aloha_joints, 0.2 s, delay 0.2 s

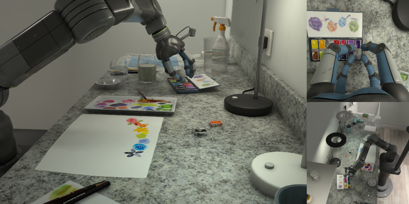R joints 3 56 82 86 95 -76 24, 517 393 60, 50 7 -86, -42 -85 -31, 28, tips 0 -22 147, 22 0 146, 0 22 146, -22 0 146. Camera 502 -658 322, -8 94 -32, 100 9 -1
[0.055, 0.978, 1.429, 1.507, 1.664, -1.334, 0.418, 0.19, 0.000, -0.022, 0.147, 0.022, 0.000, 0.146, 0.000, 0.022, 0.146, -0.022, 0.000, 0.146]

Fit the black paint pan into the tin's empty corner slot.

[0.198, 0.949, 1.472, 1.614, 1.682, -1.300, 0.408, 0.26, 0.000, -0.028, 0.147, 0.029, 0.000, 0.146, 0.000, 0.028, 0.146, -0.028, 0.000, 0.146]
